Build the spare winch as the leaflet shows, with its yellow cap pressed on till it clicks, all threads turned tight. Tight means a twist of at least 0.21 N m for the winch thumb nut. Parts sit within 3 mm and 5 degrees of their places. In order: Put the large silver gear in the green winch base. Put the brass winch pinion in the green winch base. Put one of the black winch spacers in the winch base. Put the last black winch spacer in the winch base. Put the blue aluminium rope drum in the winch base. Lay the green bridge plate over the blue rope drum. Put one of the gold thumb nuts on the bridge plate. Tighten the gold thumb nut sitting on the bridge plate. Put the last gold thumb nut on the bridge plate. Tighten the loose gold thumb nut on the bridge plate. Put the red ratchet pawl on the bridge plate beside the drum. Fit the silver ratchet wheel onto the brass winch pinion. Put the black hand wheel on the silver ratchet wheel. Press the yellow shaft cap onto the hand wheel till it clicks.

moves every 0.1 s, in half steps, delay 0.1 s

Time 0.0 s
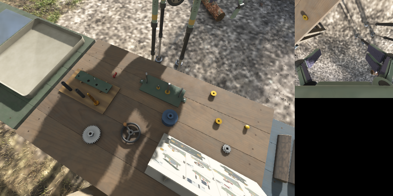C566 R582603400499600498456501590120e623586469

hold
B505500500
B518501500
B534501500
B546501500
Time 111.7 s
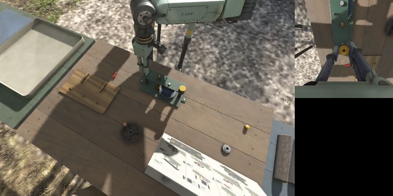C566 R495633348501600499457499410028e581583372

R498524502
hold
hold
hold
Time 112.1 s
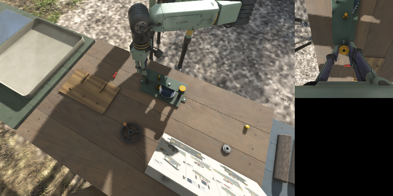C566 R494638349500600500459500409028e582585372

R507502495500492500500
R514506492500482498500
R518510491500480498500
R515514495500482500500
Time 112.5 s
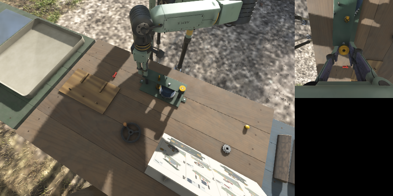C566 R497639348501600500468500405028e583584373

R509514497
R502512498500496500500
R500514498
R500512498
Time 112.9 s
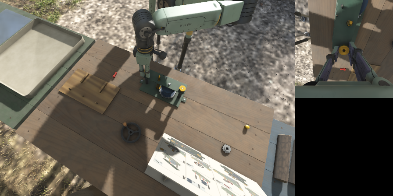C566 R498642348500600500472500404028e584585373

R500508498
hold
hold
R500500498500548500500
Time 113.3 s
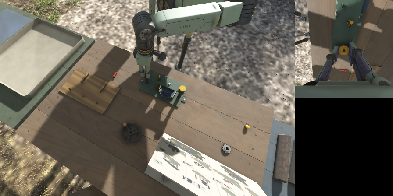C566 R498643348500600500472501404027e584585373

R500500498500598500500e503544482
R498500500500620500500
R498500500500622500500
R498500500500620500500e500532488
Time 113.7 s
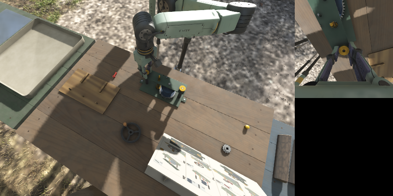C566 R498643347501600500419501442027e584592371

R500500500500620500500e501512496
R500500500500620500500
R500500502500622500500e502502500
R500500502500622500500e502504500
